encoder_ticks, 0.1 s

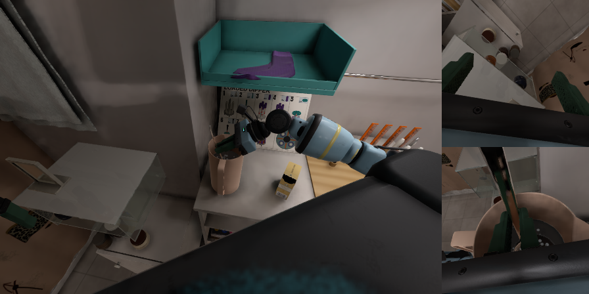R joints 47 55 -44 108 96 -49 144, 472 -175 225, 31 78 -55, 92 -39 -4, 12. L joints 83 70 -66 119 -90 101 -131, 368 348 281, 0 0 -100, 0 100 0, 110. Torso joints 515. Base. Camera 91 -30 642, 65 -26 -71, -37 -93 0
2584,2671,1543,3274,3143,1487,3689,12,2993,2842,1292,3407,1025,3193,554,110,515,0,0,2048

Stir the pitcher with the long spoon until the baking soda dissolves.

2593,2691,1526,3283,3114,1456,3714,0,2993,2842,1292,3407,1025,3193,554,110,515,0,0,2048
